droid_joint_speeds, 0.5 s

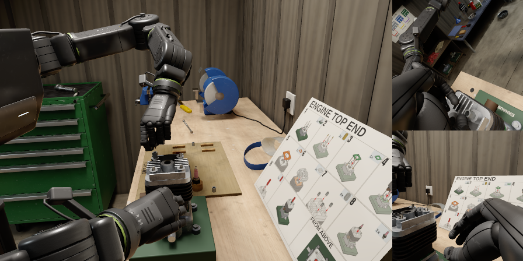R joints 35 55 -47 106 119 -35 -15, 482 -98 175, -18 76 -63, 79 49 36, 11, tips 13 27 105, 18 51 105, 3 51 105, -10 52 102, -23 53 92. L joints 105 44 -109 112 122 -49 -45, 428 62 210, 0 0 -100, 15 99 0, 7, tips 15 -25 91, 15 -54 92, 5 -36 62, -9 -34 55, -18 -33 50. Torso joints 812. Base. Camera 625 -479 462, -18 92 -35, 98 18 -4

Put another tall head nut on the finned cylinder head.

[0.00, 0.00, 0.00, 0.00, 0.00, 0.00, 0.00, 0.87, 0.000, 0.000, 0.000, 0.000, 0.000, 0.000, 0.000, 0.000, 0.000, 0.000, 0.000, 0.000, 0.000, 0.000, 0.000, 0.00, 0.00, 0.01, 0.00, 0.00, 0.00, 0.00, 0.91, 0.000, 0.000, 0.000, 0.000, 0.000, 0.000, 0.000, 0.000, 0.000, 0.000, 0.000, 0.000, 0.000, 0.000, 0.000, 0.000, 0.000, 0.000, 0.000]
